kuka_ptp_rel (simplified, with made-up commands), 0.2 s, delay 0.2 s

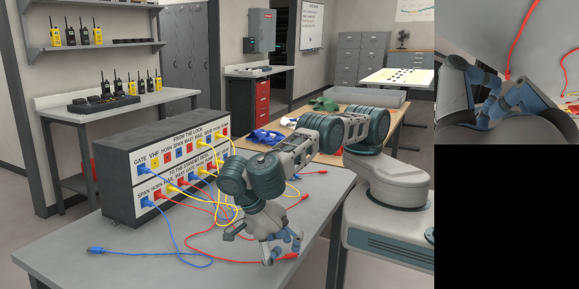R joints 42 -119 76 38 68 104 90, 278 251 40, -31 -41 -86, 19 -91 37, 34, tips 0 -25 127, -23 0 98, 0 28 157, -28 0 158. Torso joints 586. Base. Camera -8 963 571, 54 -78 -31, -83 -56 -2

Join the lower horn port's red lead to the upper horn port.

PTP_REL {A1 -0.09, A2 0.02, A3 1.97, A4 -1.98, A5 0.45, A6 -0.04, A7 -0.65}
GRIP(34.0)
